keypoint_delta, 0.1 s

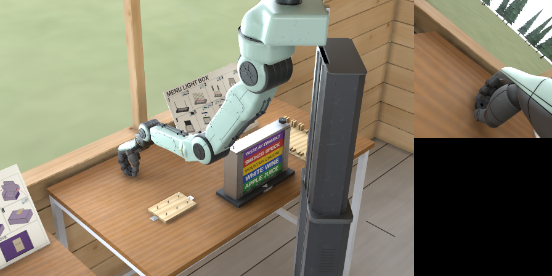R -306 1320 1927, 0 100 0, -69 0 73, 21, tips 20 34 149, 31 73 151, 8 75 150, -13 49 73. Base. Camera 1344, 0 52 85, 100 1 0

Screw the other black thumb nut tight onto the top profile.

R500482497490500511509500489t502511498i499494498m500495498r500501497 B500500500
